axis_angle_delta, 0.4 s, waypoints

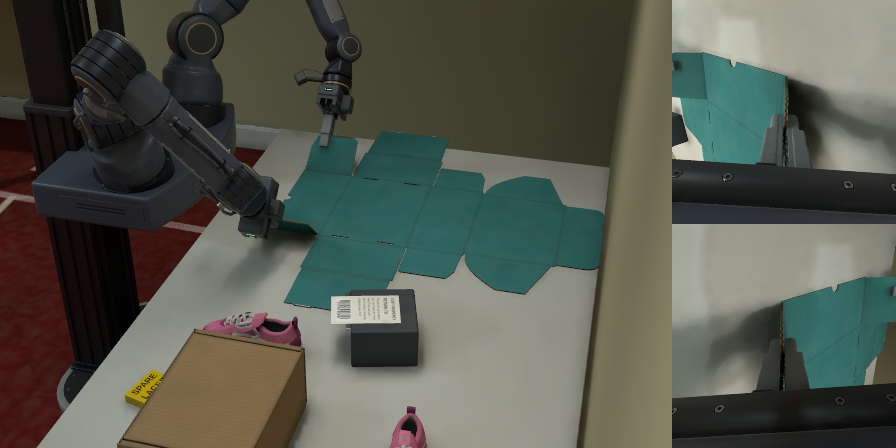R 369 -176 52, 0 69 -72, 0 72 69, 2. L 371 171 52, 0 -69 -72, 0 72 -69, 2. Base. Camera 961 -1693 1046, -25 81 -53, 96 28 -2

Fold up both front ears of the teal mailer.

right position: 0.2 -0.4 0.1; rotation: 0.81 0.54 -0.21 4.8; gripper: 0.0
left position: 0.2 0.2 0.1; rotation: -0.88 0.43 0.19 5.0; gripper: 0.0
base: 0.0 0.0 0.0
